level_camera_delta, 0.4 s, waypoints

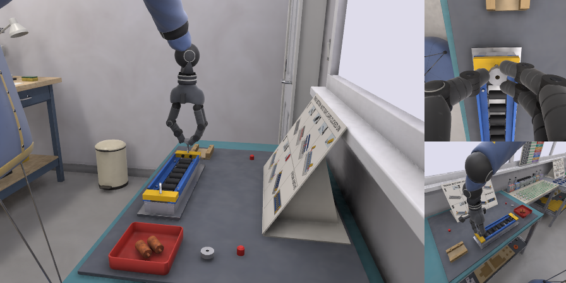R -79 322 1062, -1 100 0, 97 1 -23, 13, tips 0 -19 176, 15 15 177, -15 18 178. Base. Camera 442, 0 30 95, 100 -1 0

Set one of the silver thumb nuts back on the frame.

R500507500501500499487t500507498i500498499m500491497 B500500500
